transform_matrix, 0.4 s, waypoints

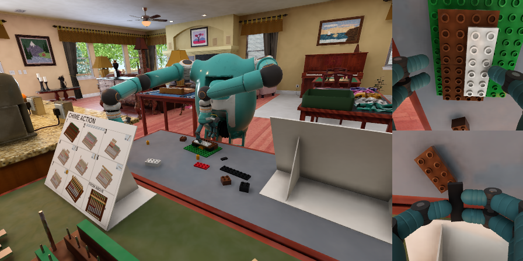R 609 -329 73, 0 1 -100, 9 100 1, 9, tips 0 -15 129, 12 12 131, -12 12 131. L 334 -8 53, -3 -2 -100, 92 -40 -2, 66, tips 0 44 142, 12 -39 140, -12 -39 140. Base. Camera 1238 314 436, -87 -36 -33, -37 93 -4
right matrix: -0.996 0.089 0.000 0.609 0.089 0.996 0.007 -0.329 0.001 0.007 -1.000 0.073; gripper: 0.009; thumb: 0.000 -0.015 0.129; index: 0.012 0.012 0.131; middle: -0.012 0.012 0.131
left matrix: 0.397 0.917 -0.027 0.334 0.917 -0.398 -0.016 -0.008 -0.026 -0.019 -0.999 0.053; gripper: 0.066; thumb: 0.000 0.044 0.142; index: 0.012 -0.039 0.140; middle: -0.012 -0.039 0.140
base: 0.000 0.000 0.000

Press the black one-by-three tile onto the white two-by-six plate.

right matrix: -0.996 0.090 0.002 0.609 0.090 0.996 0.008 -0.329 -0.001 0.008 -1.000 0.072; gripper: 0.000; thumb: 0.000 -0.007 0.124; index: 0.012 0.005 0.127; middle: -0.012 0.003 0.126
left matrix: 0.397 0.917 -0.029 0.333 0.917 -0.398 -0.017 -0.008 -0.027 -0.020 -0.999 0.059; gripper: 0.065; thumb: 0.000 0.041 0.141; index: 0.012 -0.041 0.143; middle: -0.012 -0.041 0.143
